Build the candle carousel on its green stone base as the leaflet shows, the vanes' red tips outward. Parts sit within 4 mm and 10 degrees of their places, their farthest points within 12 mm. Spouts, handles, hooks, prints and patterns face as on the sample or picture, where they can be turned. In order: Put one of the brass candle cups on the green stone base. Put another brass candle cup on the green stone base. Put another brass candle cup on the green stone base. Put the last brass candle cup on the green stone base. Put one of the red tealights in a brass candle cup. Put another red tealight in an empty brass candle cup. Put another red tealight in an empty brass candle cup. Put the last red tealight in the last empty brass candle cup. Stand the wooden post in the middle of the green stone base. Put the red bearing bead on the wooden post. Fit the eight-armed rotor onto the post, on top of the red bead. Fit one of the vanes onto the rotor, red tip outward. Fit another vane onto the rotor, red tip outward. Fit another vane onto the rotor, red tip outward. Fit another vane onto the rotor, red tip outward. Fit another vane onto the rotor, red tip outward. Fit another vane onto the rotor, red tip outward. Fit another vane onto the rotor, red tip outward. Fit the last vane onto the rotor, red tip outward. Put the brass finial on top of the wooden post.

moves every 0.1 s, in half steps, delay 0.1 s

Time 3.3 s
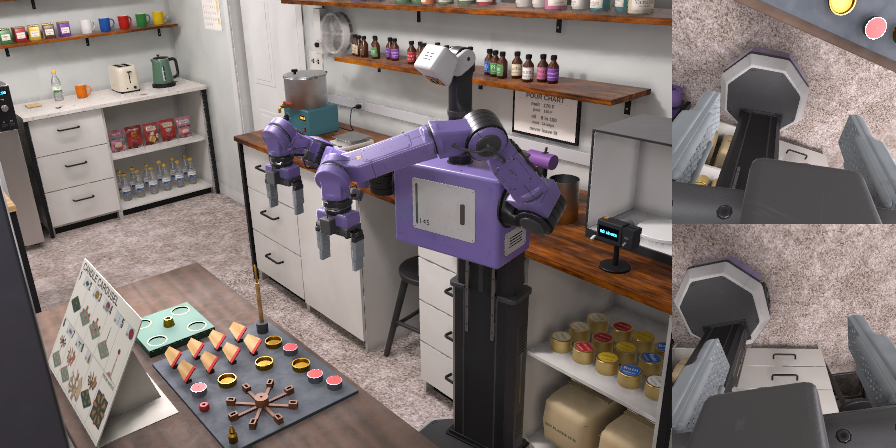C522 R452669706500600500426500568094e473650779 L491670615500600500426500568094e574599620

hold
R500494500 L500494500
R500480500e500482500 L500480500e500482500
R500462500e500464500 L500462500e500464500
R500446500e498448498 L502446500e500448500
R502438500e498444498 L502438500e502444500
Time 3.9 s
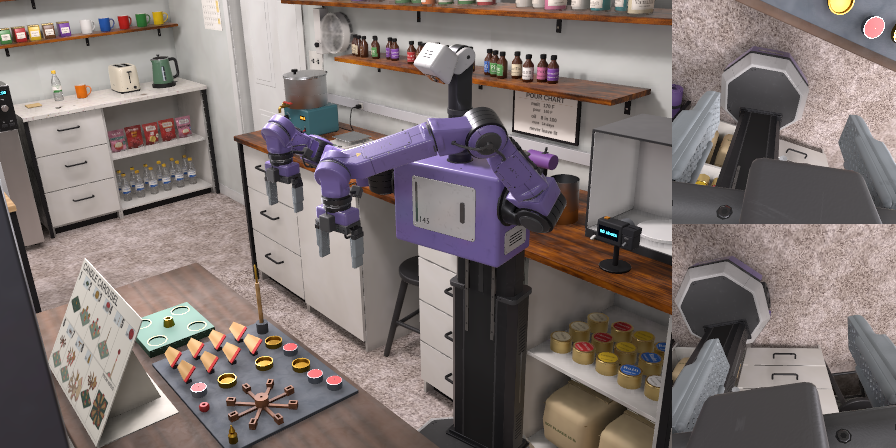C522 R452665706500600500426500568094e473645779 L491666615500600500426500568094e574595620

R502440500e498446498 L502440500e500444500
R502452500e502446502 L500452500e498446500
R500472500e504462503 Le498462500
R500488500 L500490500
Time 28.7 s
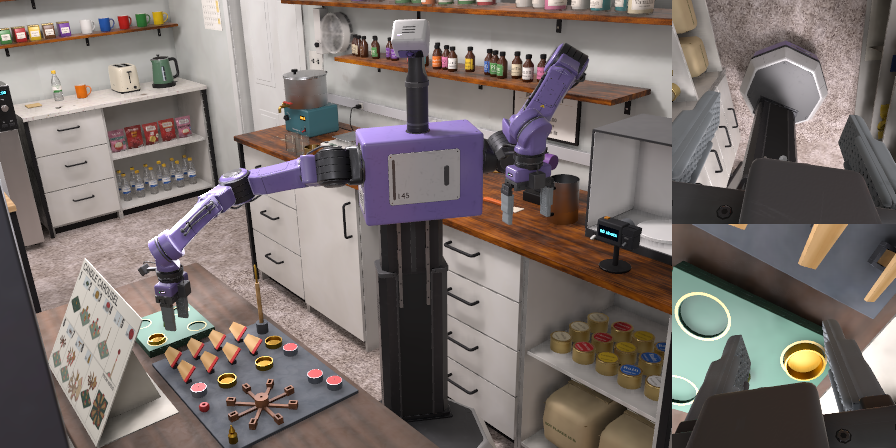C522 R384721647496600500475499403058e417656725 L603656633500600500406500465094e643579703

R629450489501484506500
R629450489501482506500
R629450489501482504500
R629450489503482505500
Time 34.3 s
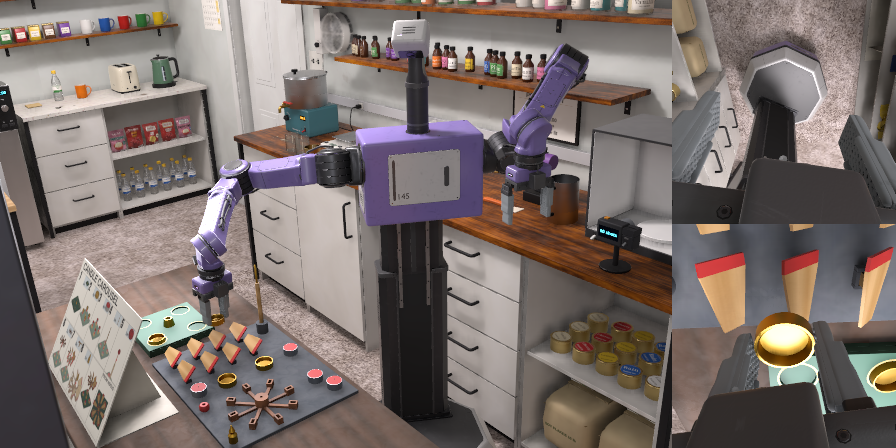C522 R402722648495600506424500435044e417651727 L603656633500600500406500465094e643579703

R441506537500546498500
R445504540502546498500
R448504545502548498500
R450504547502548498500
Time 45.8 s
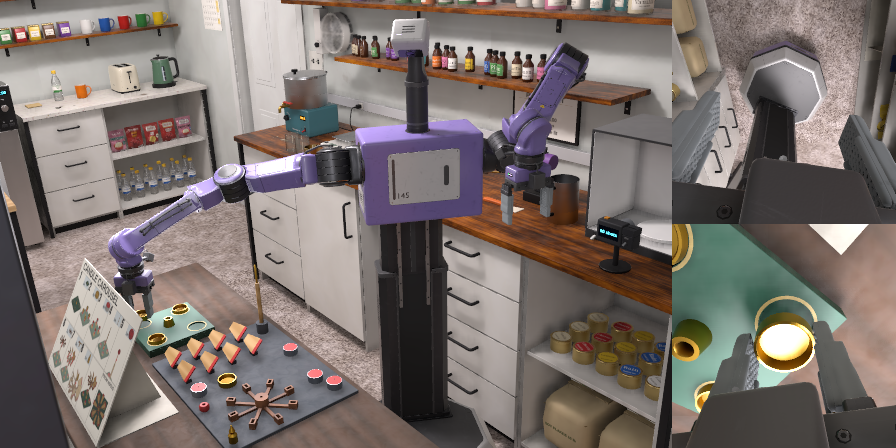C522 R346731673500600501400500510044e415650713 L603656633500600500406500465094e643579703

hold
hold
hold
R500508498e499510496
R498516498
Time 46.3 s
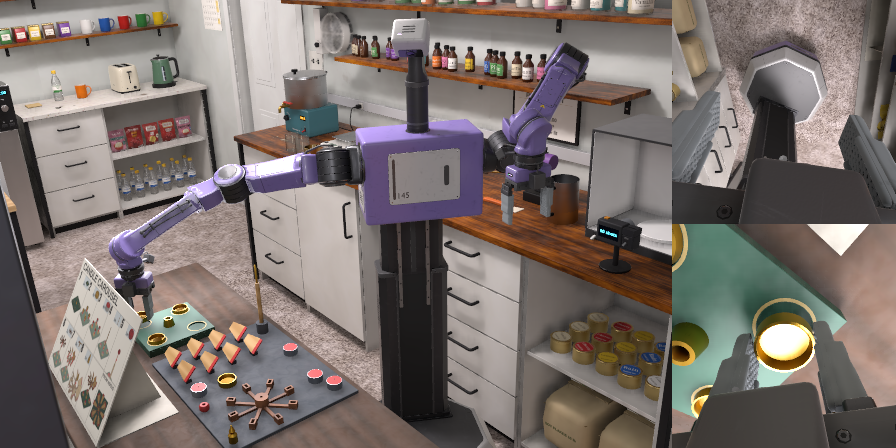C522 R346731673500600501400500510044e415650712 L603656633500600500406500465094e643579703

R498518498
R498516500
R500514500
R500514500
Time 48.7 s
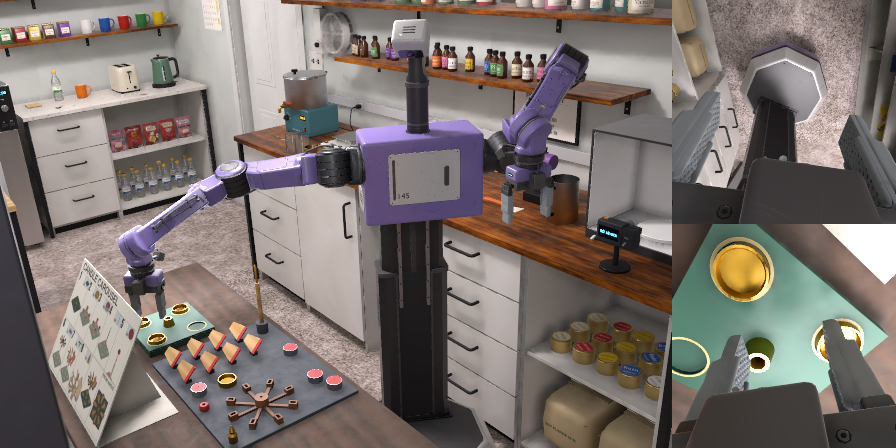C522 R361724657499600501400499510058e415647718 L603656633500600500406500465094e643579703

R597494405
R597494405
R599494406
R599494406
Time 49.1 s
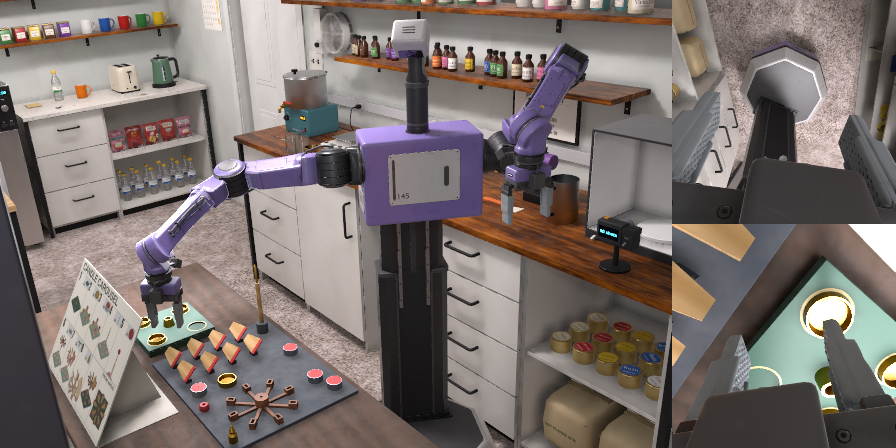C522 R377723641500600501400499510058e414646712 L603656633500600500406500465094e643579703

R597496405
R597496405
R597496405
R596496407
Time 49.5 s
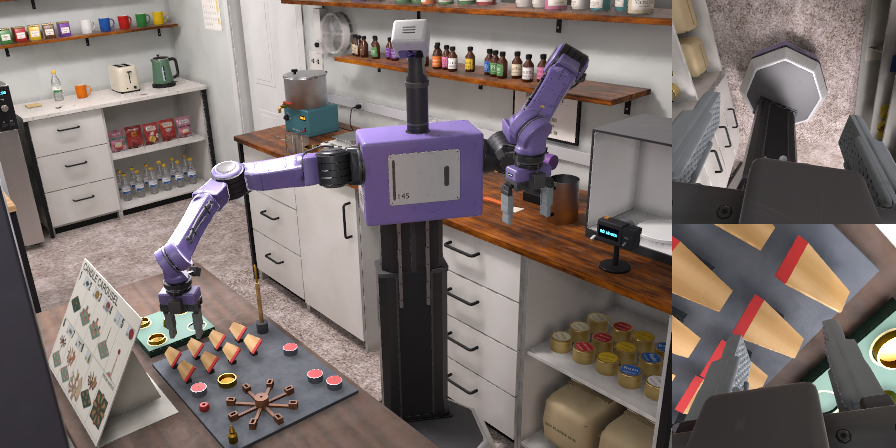C522 R393722625500600501400500510058e415644701 L603656633500600500406500465094e643579703

R594498407498500500500
R592504410
R586514418
R573530431
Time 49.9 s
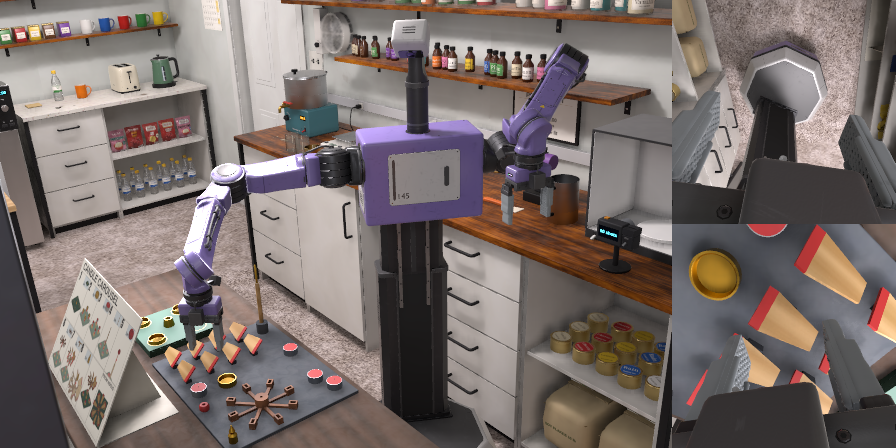C522 R409722610500600500400500510058e418642688 L603656633500600500406500465094e643579703

R555544448
R533548468
R515542485
R505526495
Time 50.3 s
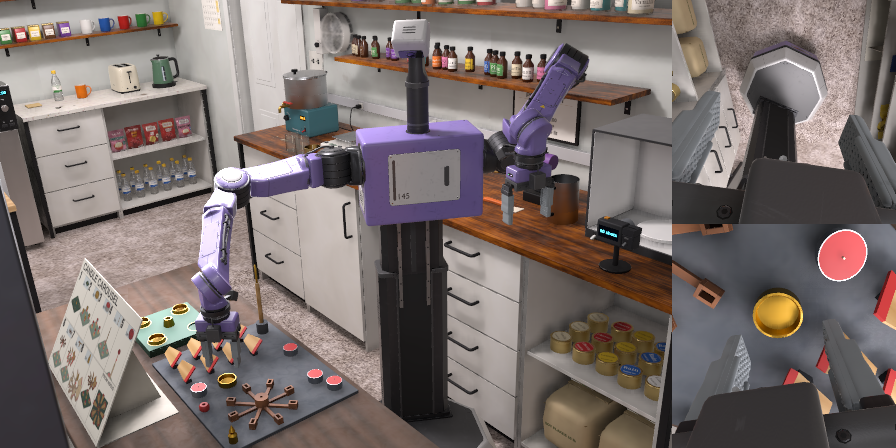C522 R418729601500600500400500510058e421643678 L603656633500600500406500465094e643579703

R500512500
hold
hold
R500514500
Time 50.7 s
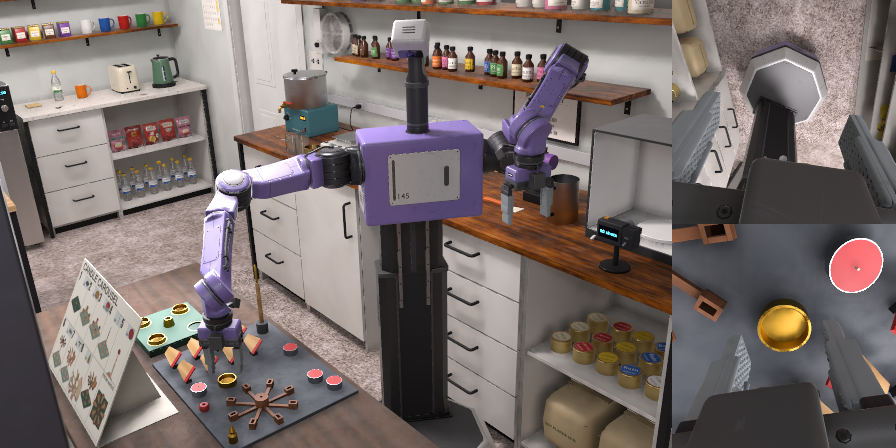C522 R418732601500600500400500510058e422643678 L603656633500600500406500465094e643579703

R500528500500498500500
R500538500
R498536500
R500524500
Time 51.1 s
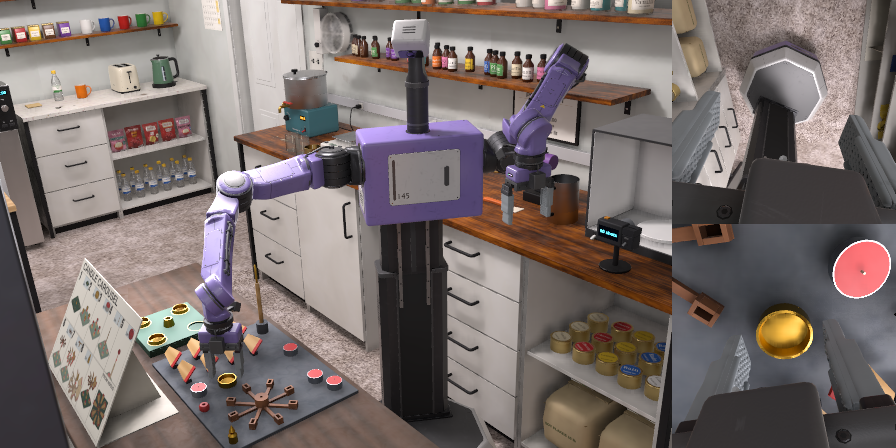C522 R418735601500600500400500509058e422644677 L603656633500600500406500465094e643579703

hold
R500504500
hold
hold
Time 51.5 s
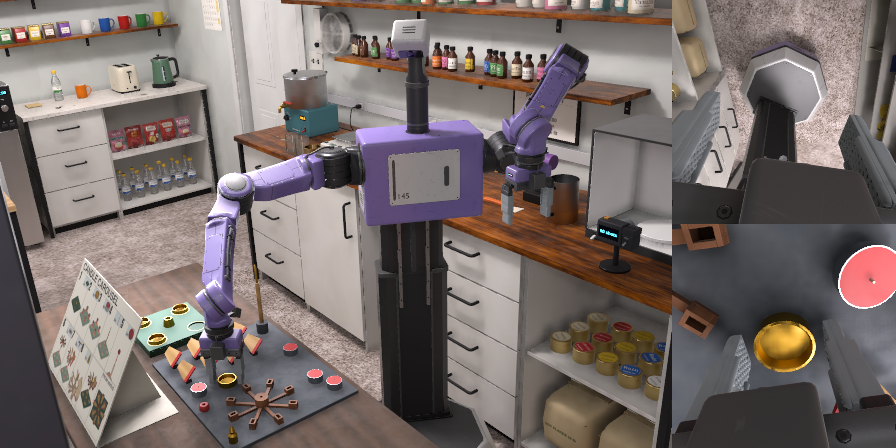C522 R418738601500600500400500509058e423645675 L603656633500600500406500465094e643579703

hold
R500500500500500500481
hold
hold
hold
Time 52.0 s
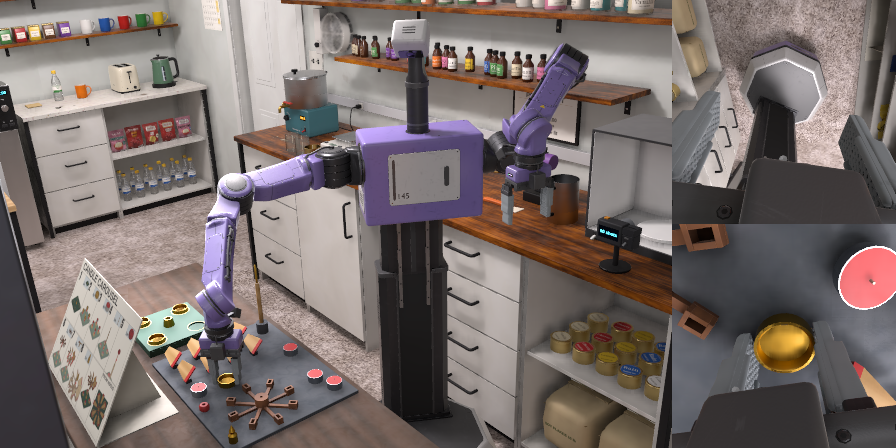C522 R418738601500600500400500509044e423645675 L603656633500600500406500465094e643579703

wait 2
R500480500
R500458500
R500424500
R498402508
R484408538
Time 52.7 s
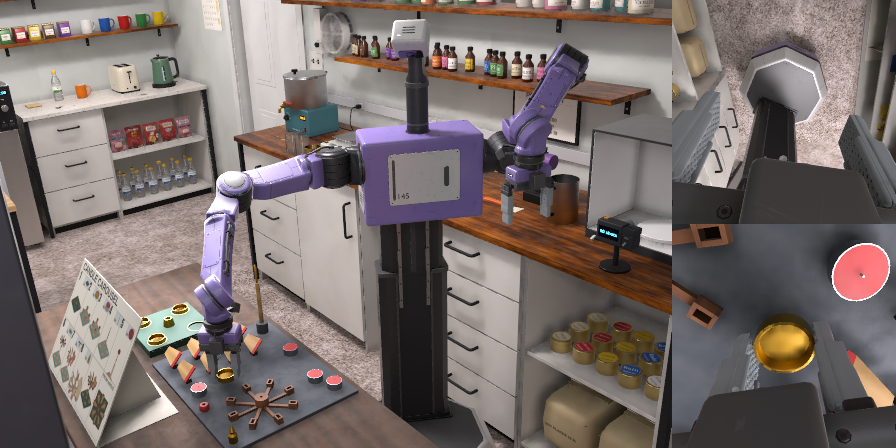C522 R418731601500600500400500509044e421642679 L603656633500600500406500465094e643579703

R467432573
R450466604
R441486619
R438498626
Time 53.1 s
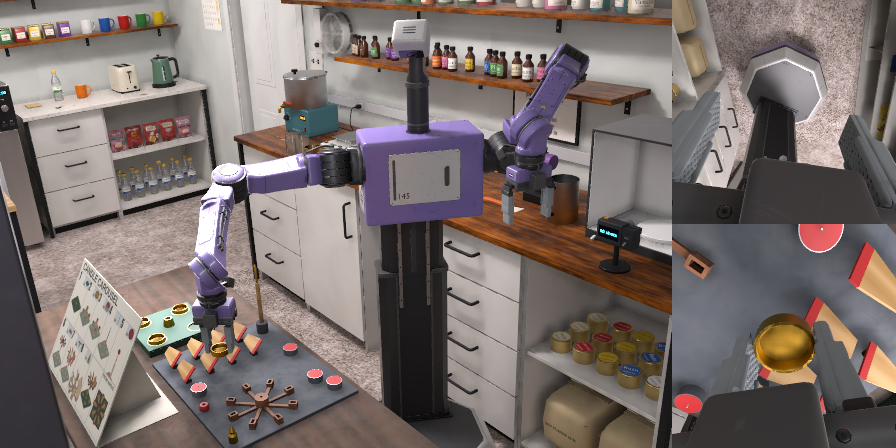C522 R412720612500600500400500509044e416643696 L603656633500600500406500465094e643579703

R439502628e491524627
R439502628e500522620
R439504628e509522616
R440504626
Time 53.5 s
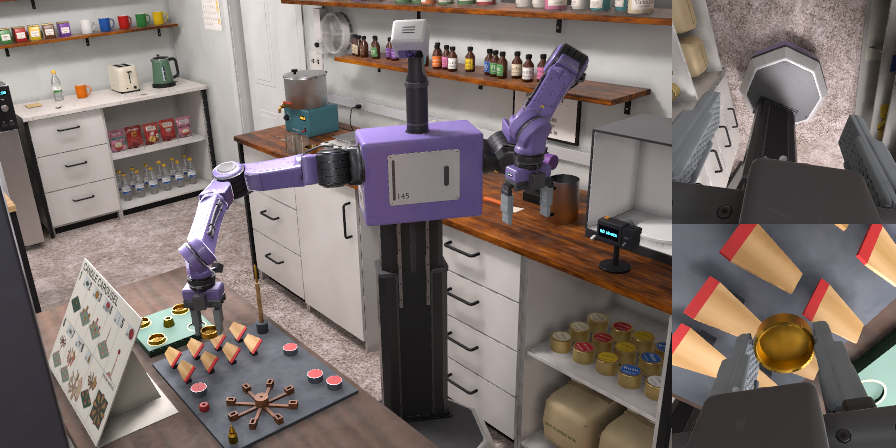C522 R402720633500600500400500509044e415648717 L603656633500600500406500465094e643579703

R440506625
R443512621502502500500
R447520612
R457536593
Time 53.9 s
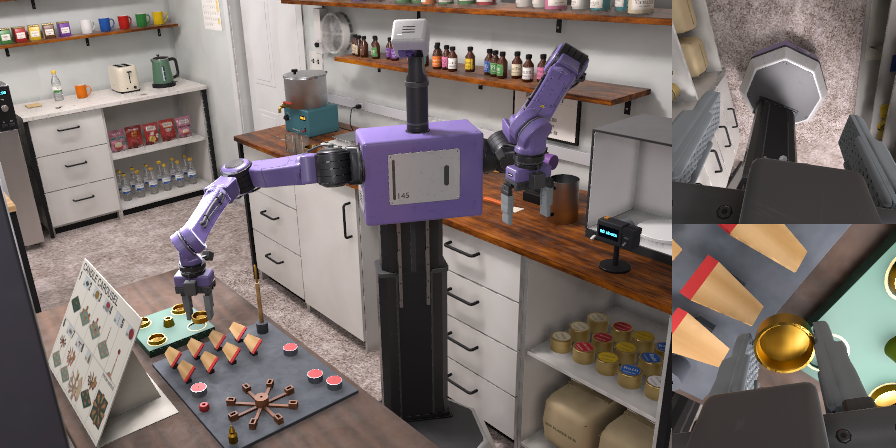C522 R392721654500600500400500509044e419651734 L603656633500600500406500465094e643579703

R467548571
R479550543
R489544522e505518505
R497528505e502512500
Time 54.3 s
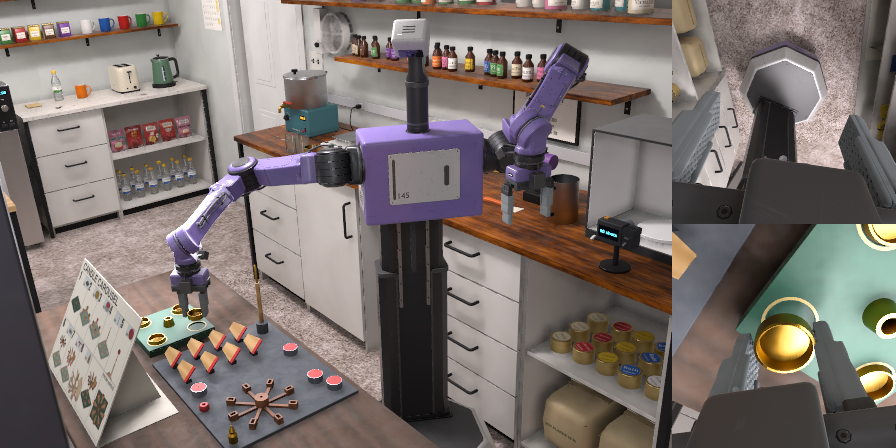C522 R387729665500600500400500510044e421653739 L603656633500600500406500465094e643579703

R500514502
hold
hold
hold
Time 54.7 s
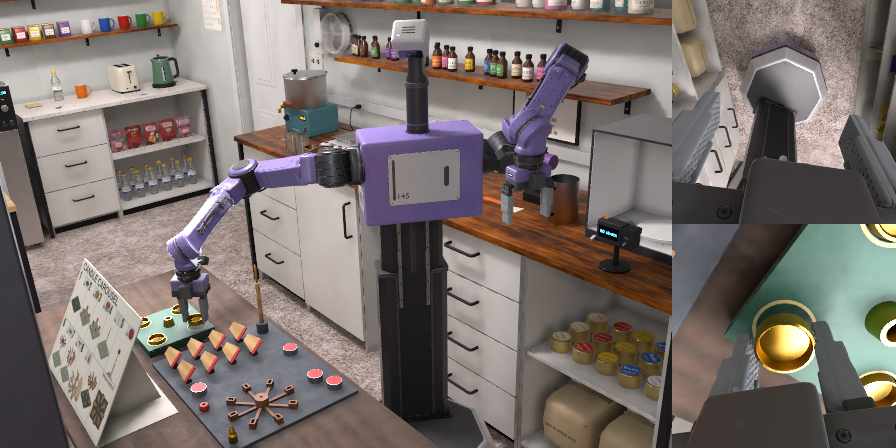C522 R387732666500600500400500510044e421654739 L603656633500600500406500465094e643579703

hold
R500506498
R498514498
R498518498
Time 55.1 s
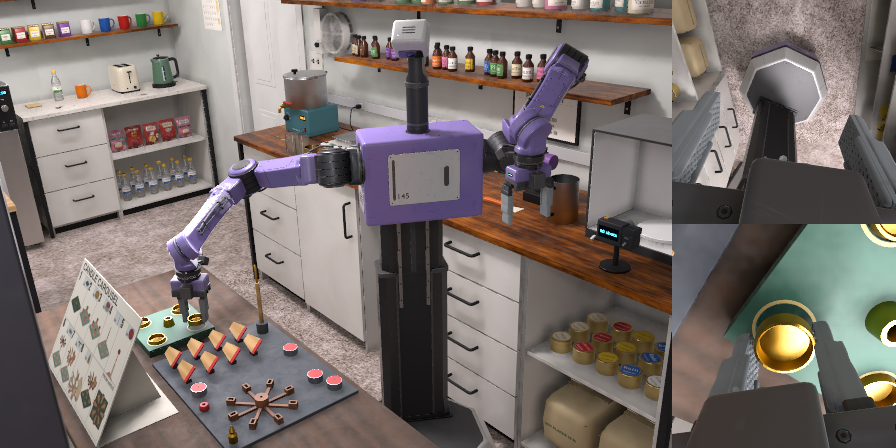C522 R387733666500600501400500510044e421654738 L603656633500600500406500465094e643579703

R500518500
R500516500
R500514500
R500508500
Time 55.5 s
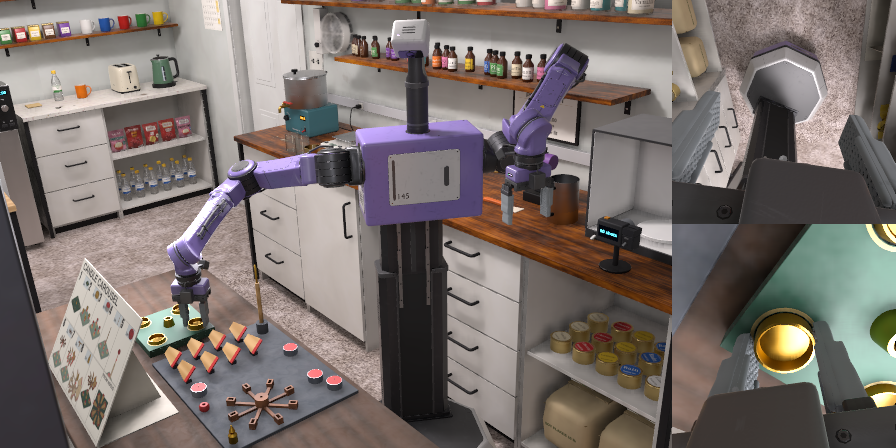C522 R386736666500600501400500510044e421654737 L603656633500600500406500465094e643579703

hold
hold
R502500500500500500510
R502500500500500500508
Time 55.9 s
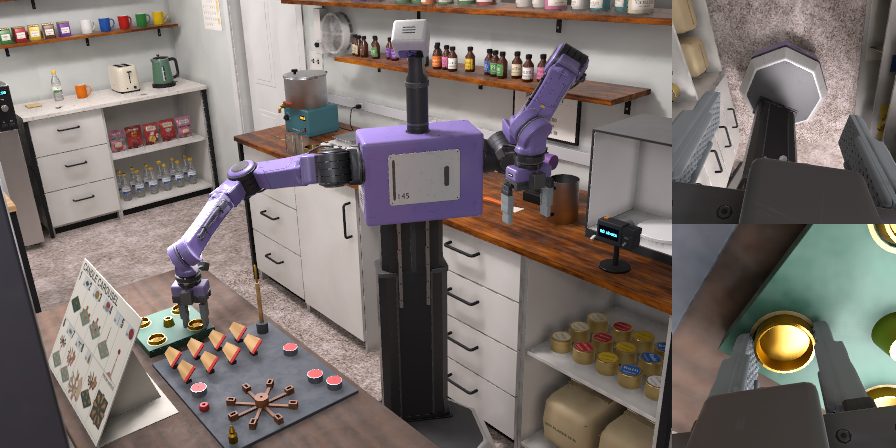C522 R386736666500600500400500510052e421654737 L603656633500600500406500465094e643579703

hold
hold
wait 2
R500482500
R505462497
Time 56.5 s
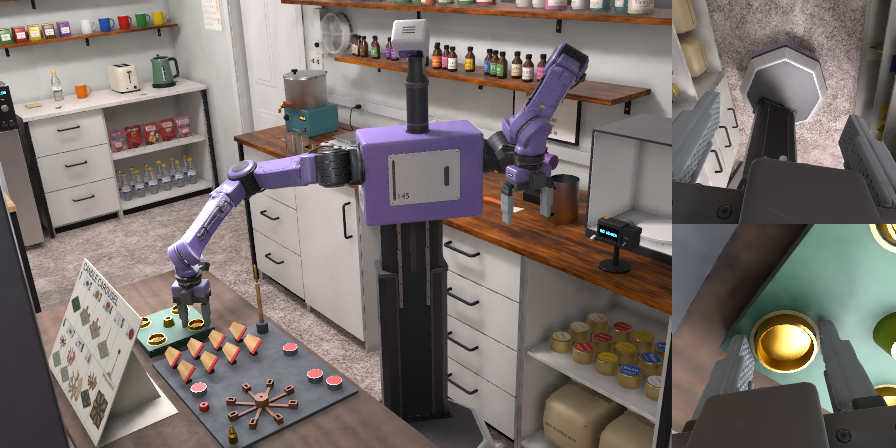C522 R386736666500600500400500510052e421654737 L603656633500600500406500465094e643579703

R528438485
R555426472500504500500e502484511
R584430458500506500500
R604440450500510500500
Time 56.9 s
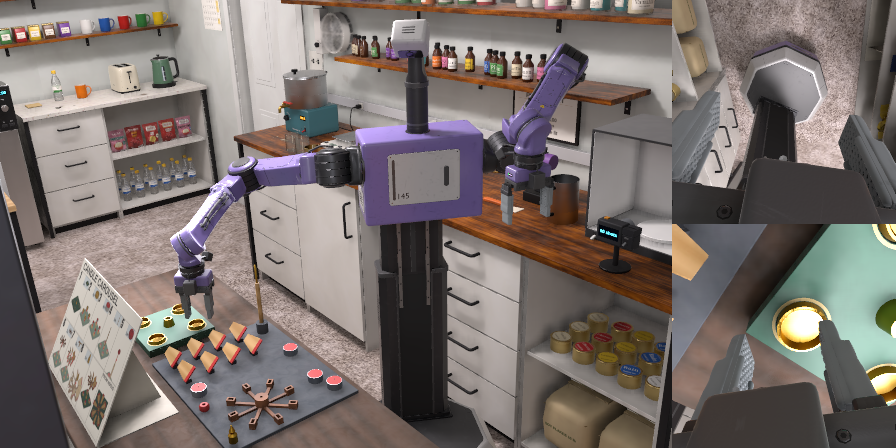C522 R394725662500600500401500511052e421651739 L603656633500600500406500465094e643579703

R618454442500510498500
R623462439500510498500
R623468439500510498500
R625468440500510498500
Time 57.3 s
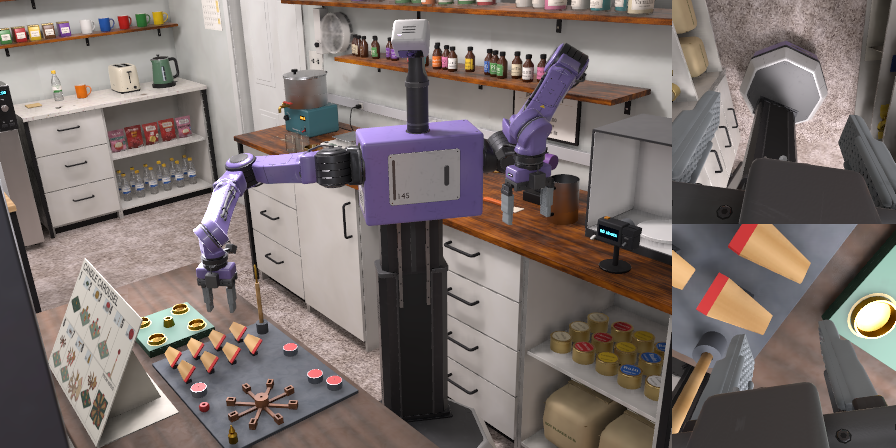C522 R411718653500600500401500516052e420648736 L603656633500600500406500465094e643579703

R625468440500512500500
R625468440500512500500
R623472439500512500500
R621476439500510498500
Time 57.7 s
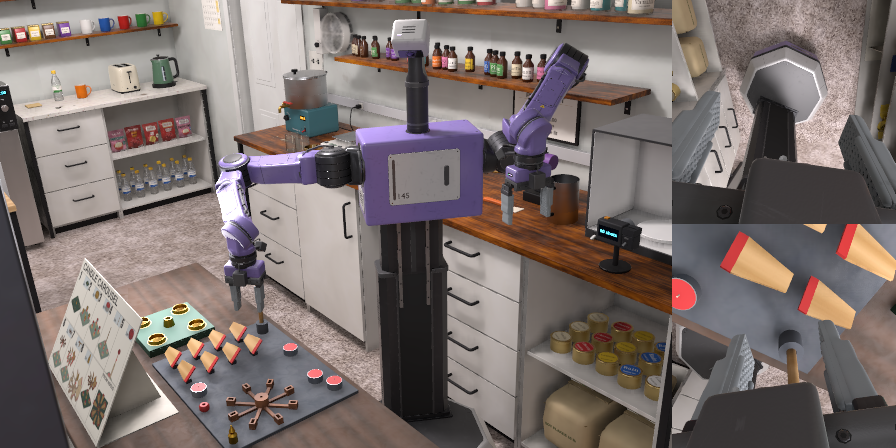C522 R431713643499600500403499523052e416645726 L603656633500600500406500465094e643579703

R616490442498510498500
R606510448498510498500
R579544463
R549572477
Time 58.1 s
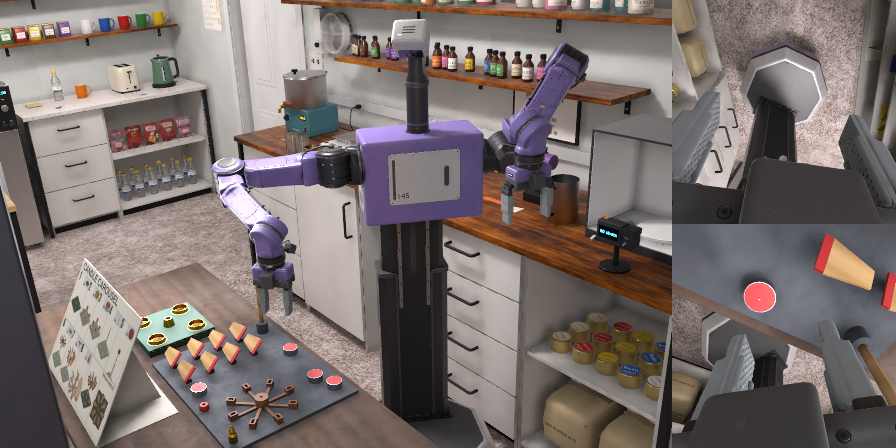C522 R452713633500600500404500529052e414643706 L603656633500600500406500465094e643579703

R520586490
R507584497
R500570500
R498552502
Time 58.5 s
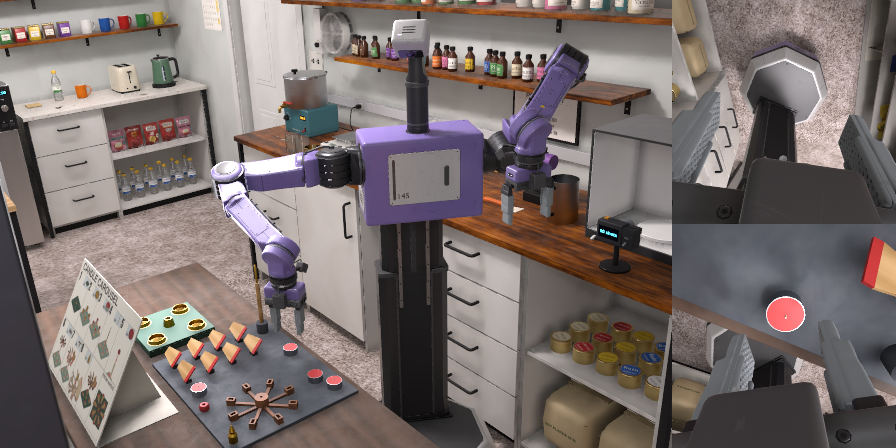C522 R455725631500600500404500530052e415644701 L603656633500600500406500465094e643579703

R498532502
hold
hold
R500500500
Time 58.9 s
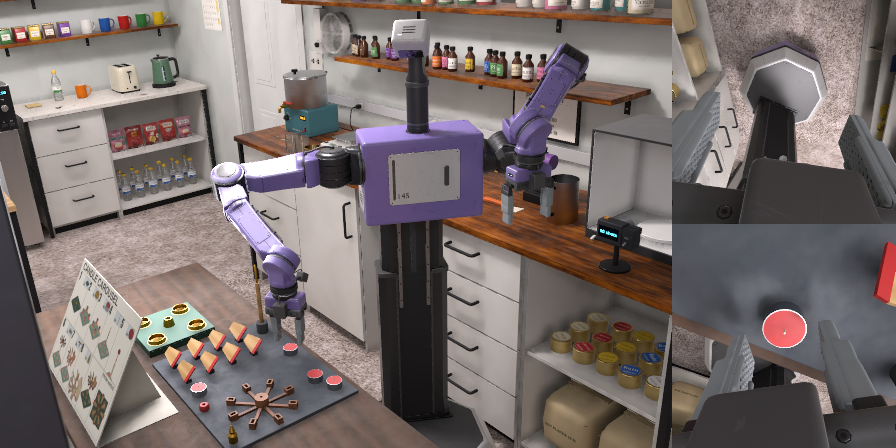C522 R454731631500600500404500529052e415644699 L603656633500600500406500465094e643579703

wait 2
R500512500
R500526500
R500534500
R500532500
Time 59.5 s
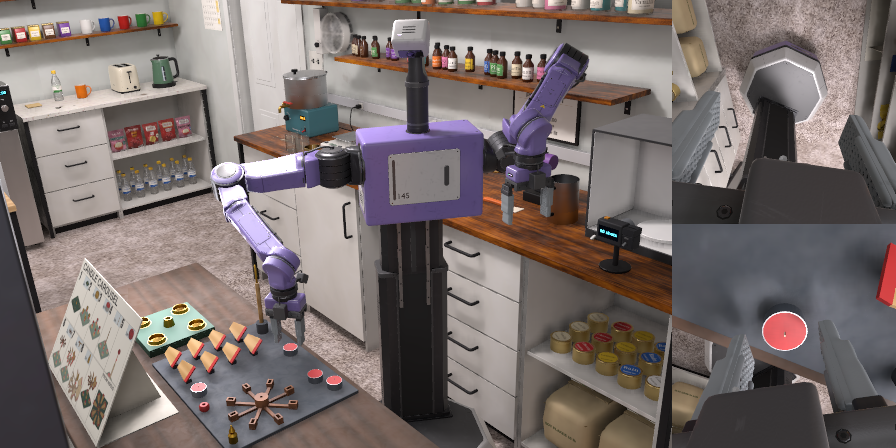C522 R454733631500600500404500529052e415644697 L603656633500600500406500465094e643579703

R500522500
hold
hold
hold
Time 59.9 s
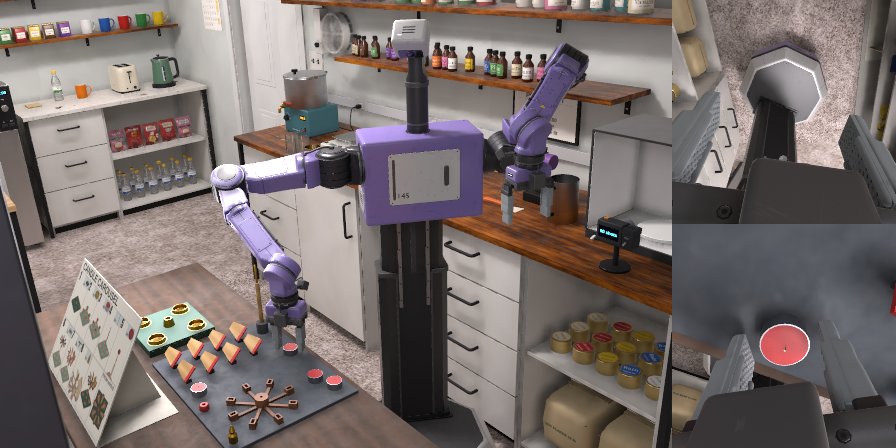C522 R454737631500600500404500529052e416645696 L603656633500600500406500465094e643579703

R500498500500500500480
hold
hold
R500500500
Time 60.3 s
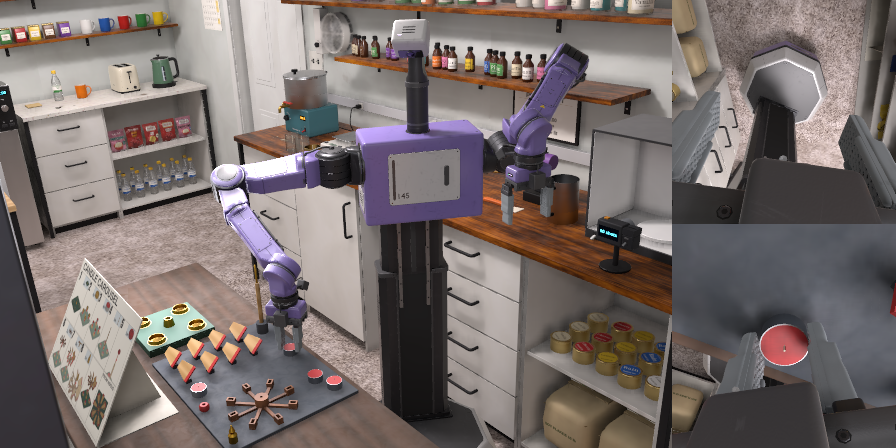C522 R454737631500600500404500529036e416645696 L603656633500600500406500465094e643579703

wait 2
R500482500
R500458502
R493424505
R485400511
R471384521
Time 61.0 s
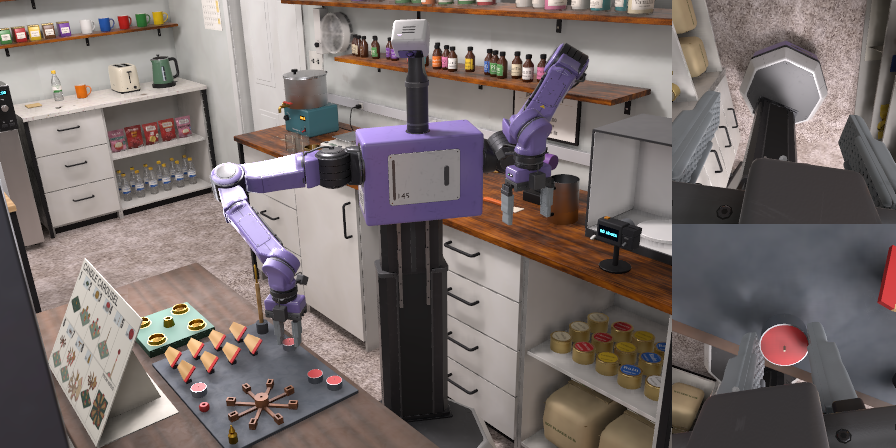C522 R454731632500600500404500529036e415644699 L603656633500600500406500465094e643579703

R454384534502500500500
R431398547
R412420562
R396448571
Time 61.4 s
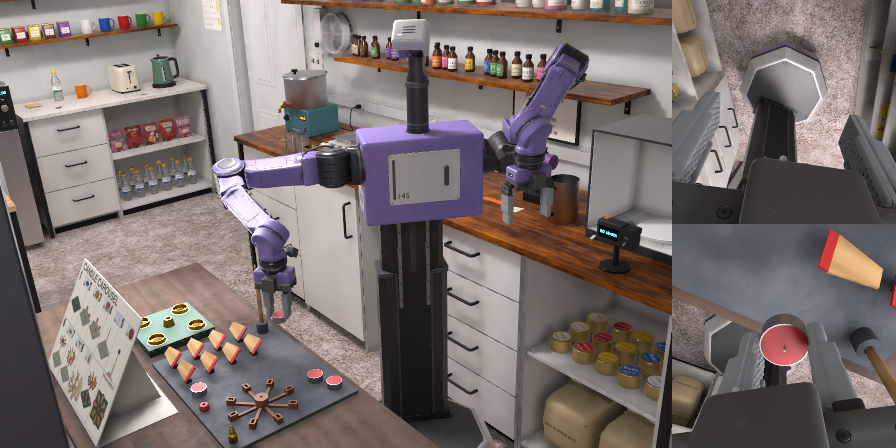C522 R446710637500600500404501530036e415645717 L603656633500600500406500465094e643579703

R388474577
R384496580
R384510580
R384518580
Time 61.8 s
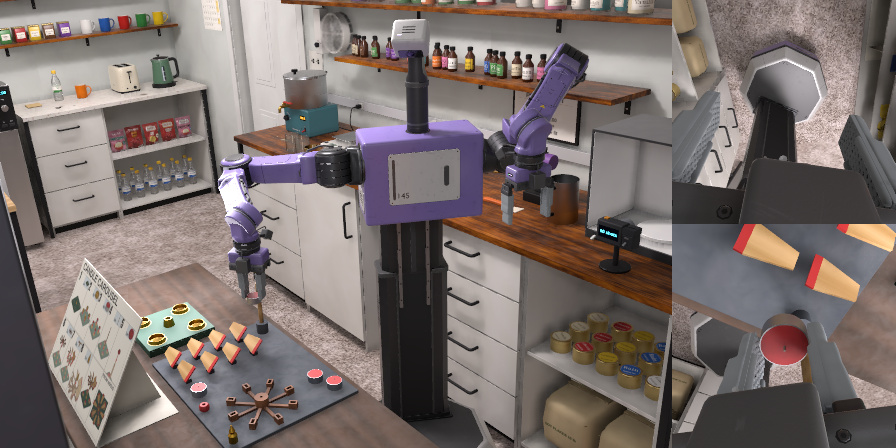C522 R427706650501600500404501529036e419647735 L603656633500600500406500465094e643579703

R384522580
R384522580e533522560
R384522580502500500500e530522551
R384522580e527528538
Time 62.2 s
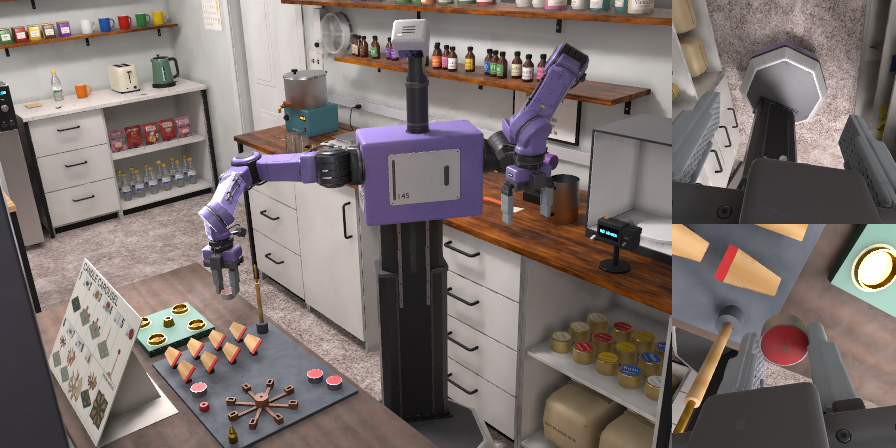C522 R410709661501600500404501529036e423649744 L603656633500600500406500465094e643579703

R386522579
R386524579500500500500
R388524577
R395530575e506524501
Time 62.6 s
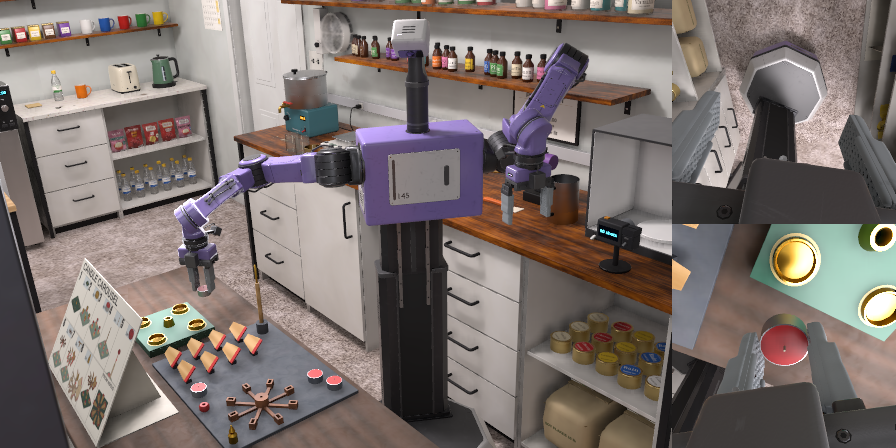C522 R389713676502600500404501529036e428654750 L603656633500600500406500465094e643579703

R403536566e503528495
R422550553e498530487
R439558541e497526485
R463556523e497524485
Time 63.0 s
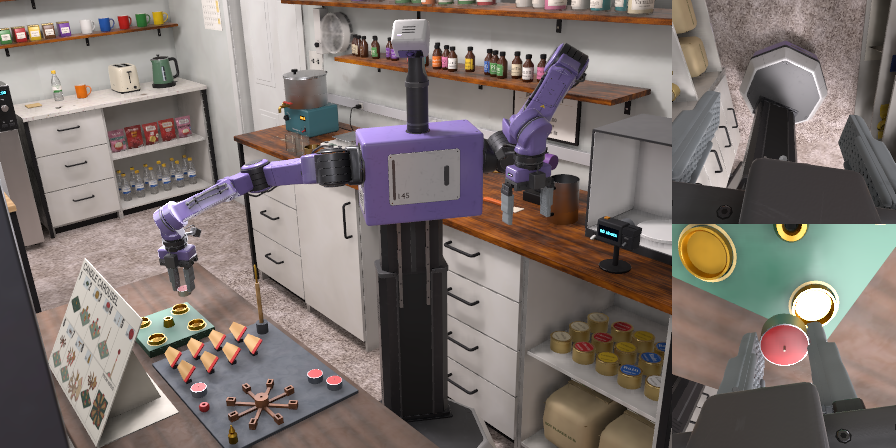C522 R373720687502600500404502529036e428659749 L603656633500600500406500465094e643579703

R482546511e500520490
R493528503e499512494
R500512500500502500500e499508496
hold
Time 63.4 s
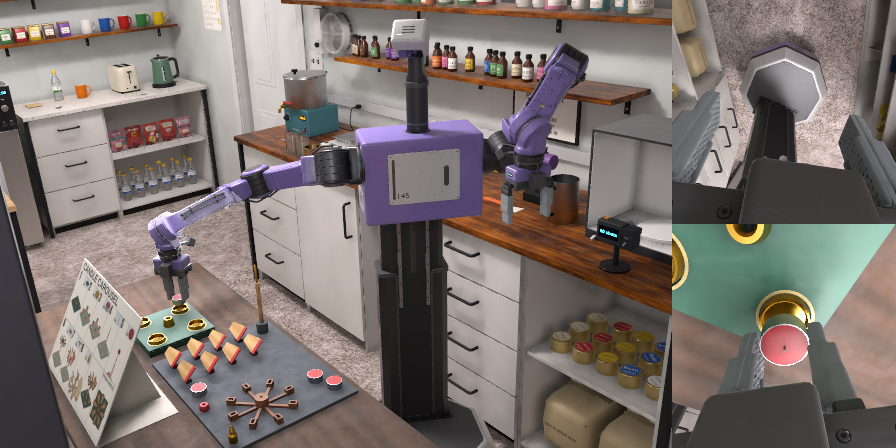C522 R370727690501600501404501529036e428661748 L603656633500600500406500465094e643579703

hold
hold
R500508498
R500516498500498502500
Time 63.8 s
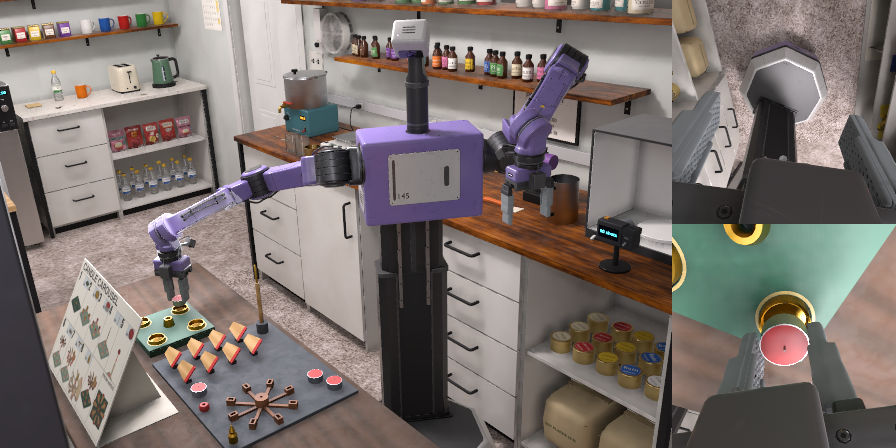C522 R370728689502600501405501530036e428661748 L603656633500600500406500465094e643579703

R500522498
R500522498
R500522500500500500500
R500520500
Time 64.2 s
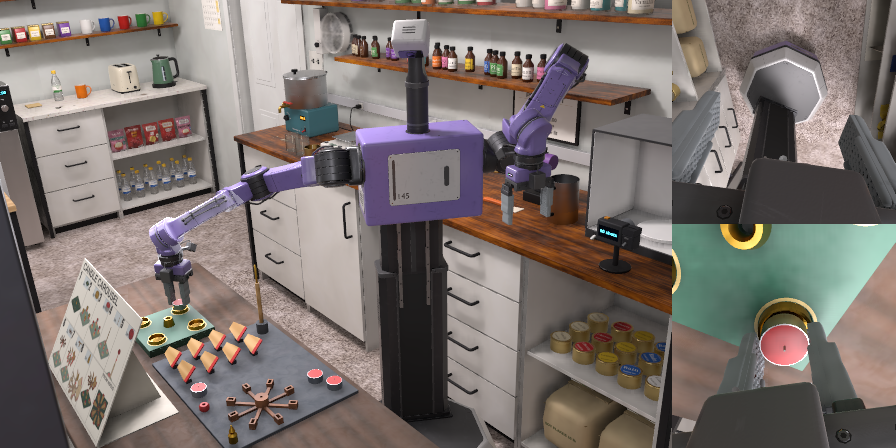C522 R370731689501600501404501529036e428663747 L603656633500600500406500465094e643579703

hold
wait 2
R500500500
hold
hold
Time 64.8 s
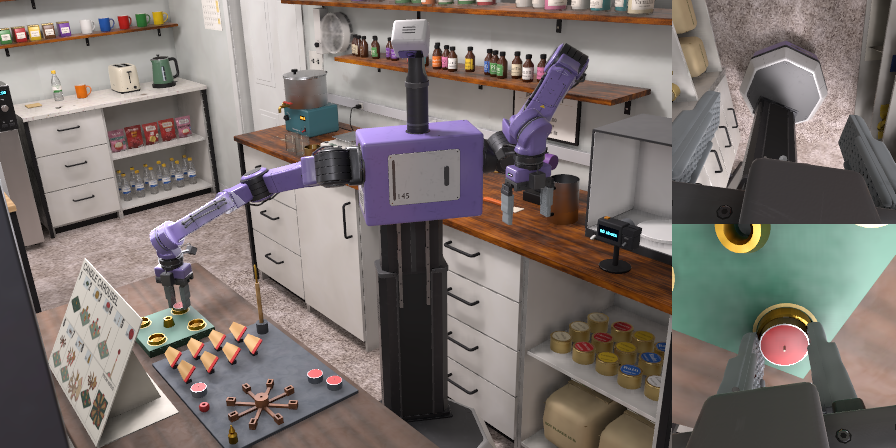C522 R370733689501600501404501529036e428663747 L603656633500600500406500465094e643579703

R500500500500500500515
hold
hold
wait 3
R501482496
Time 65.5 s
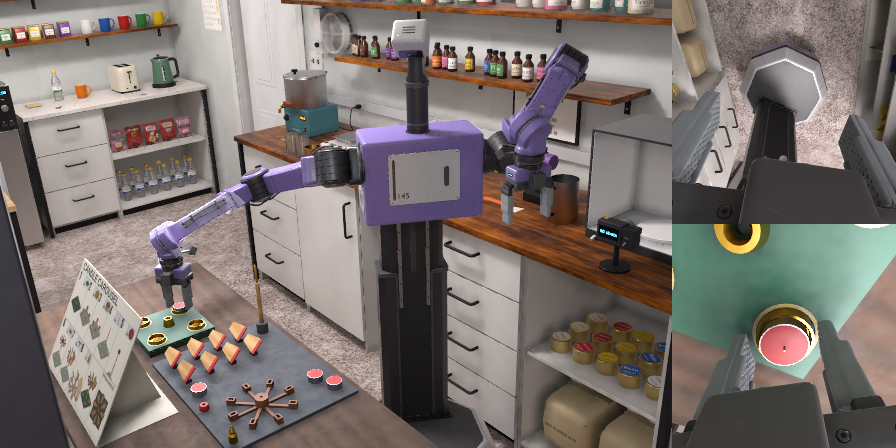C522 R370733689501600501404501529051e428663747 L603656633500600500406500465094e643579703

R505464485
R516458452500496500500e487486485
R529464416500492500500e478488467
R540476386500488500500e468490447
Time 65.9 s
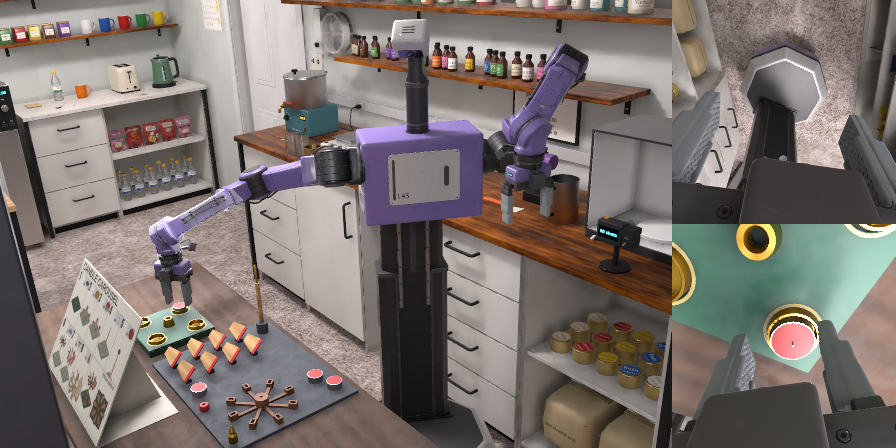C522 R372728683501600501404501528051e426661745 L603656633500600500406500465094e643579703

R545484368500486500500e465488434
R546488362500484500500e461482421
R546488362498482500500e464480415
R548488363498482500500e466478405
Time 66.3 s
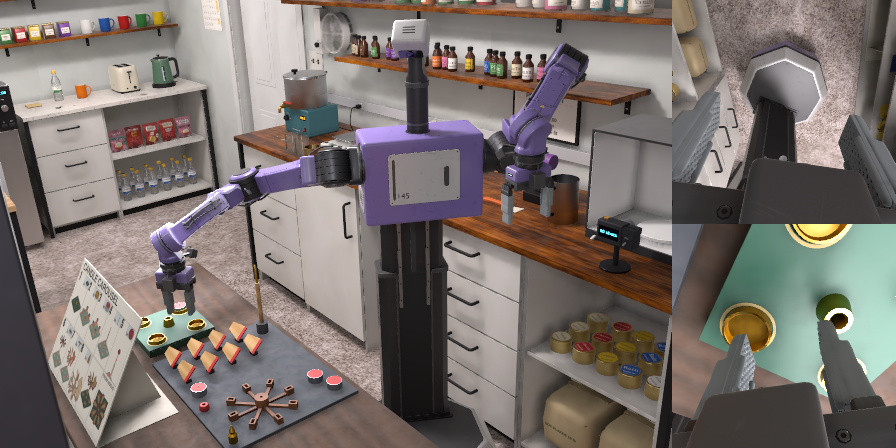C522 R379725661501600501402501519051e420658732 L603656633500600500406500465094e643579703

R548488363498482500500
R548488363500482500500
R548488363500482502500
R546488362500482502500
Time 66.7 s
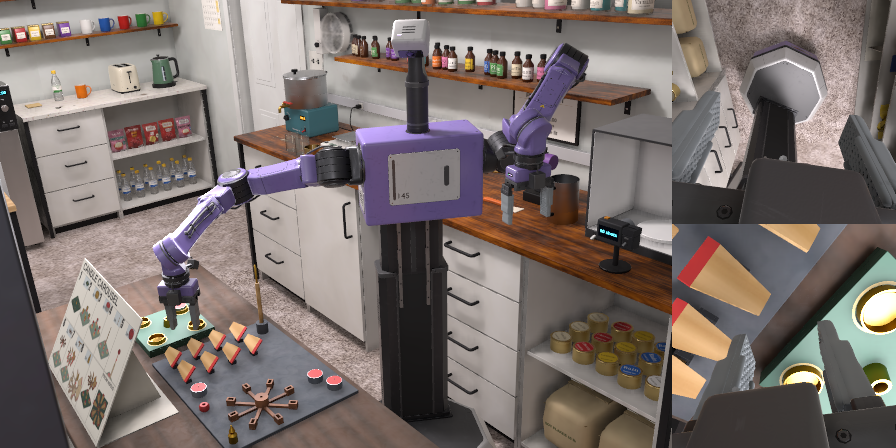C522 R387724638501600501400501509051e415652714 L603656633500600500406500465094e643579703

R546488362498482502500
R546488362498482500500
R546490364498482500500
R543496368498482500500
